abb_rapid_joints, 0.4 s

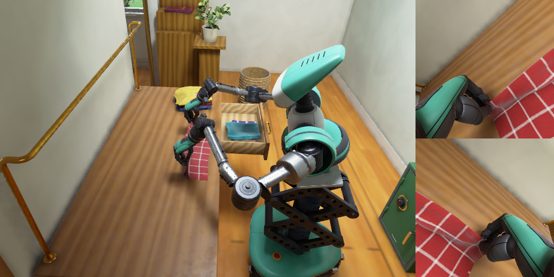R joints 79 40 -49 101 51 -92 39, 607 -157 885, -9 -1 -100, 99 9 -9, 0, tips 15 45 122, 22 56 125, 3 53 124, -12 46 121, -28 51 109. L joints 91 47 -65 109 57 -91 59, 576 152 885, -10 -1 -100, -99 -8 10, 0, tips 16 -40 123, 21 -53 126, 4 -49 124, -12 -44 120, -27 -49 109. Torso joints 139. Base. Camera 328 1129 1737, 12 -80 -59, -99 -17 2
T_ROB_R: MoveAbsJ [79.1,40.0,-48.8,101.4,51.1,-91.8,39.5], vmax, fine, tool0;
T_ROB_R: g_MoveTo 0.0;
T_ROB_R: Set_thumb [15.5,45.5,122.0];
T_ROB_R: Set_index [22.0,55.9,125.5];
T_ROB_R: Set_middle [3.4,53.0,124.3];
T_ROB_R: Set_ring [-12.3,46.4,120.6];
T_ROB_R: Set_little [-27.7,51.2,109.1];
T_ROB_L: MoveAbsJ [91.2,46.7,-65.4,108.6,57.0,-91.2,59.5], vmax, fine, tool0;
T_ROB_L: g_MoveTo 0.0;
T_ROB_L: Set_thumb [16.5,-40.3,123.3];
T_ROB_L: Set_index [21.4,-52.9,126.4];
T_ROB_L: Set_middle [4.1,-48.9,124.1];
T_ROB_L: Set_ring [-11.8,-43.5,120.3];
T_ROB_L: Set_little [-27.1,-49.0,108.9];
Set_torso [138.6];
Set_base [0.0,0.0,0.0];

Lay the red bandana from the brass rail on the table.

T_ROB_R: MoveAbsJ [80.9,33.5,-51.3,87.7,50.0,-89.3,34.4], vmax, fine, tool0;
T_ROB_R: Set_thumb [18.5,67.4,110.6];
T_ROB_R: Set_index [19.7,39.9,118.4];
T_ROB_R: Set_middle [4.1,47.0,121.4];
T_ROB_R: Set_ring [-12.3,46.2,120.6];
T_ROB_R: Set_little [-27.7,51.1,109.1];
T_ROB_L: MoveAbsJ [90.0,41.7,-66.6,96.4,57.2,-87.7,53.5], vmax, fine, tool0;
T_ROB_L: g_MoveTo 0.3;
T_ROB_L: Set_thumb [18.7,-65.3,111.2];
T_ROB_L: Set_index [19.2,-32.5,117.3];
T_ROB_L: Set_middle [4.7,-43.3,121.2];
T_ROB_L: Set_ring [-11.7,-44.3,120.3];
Set_base [0.1,0.0,0.0];
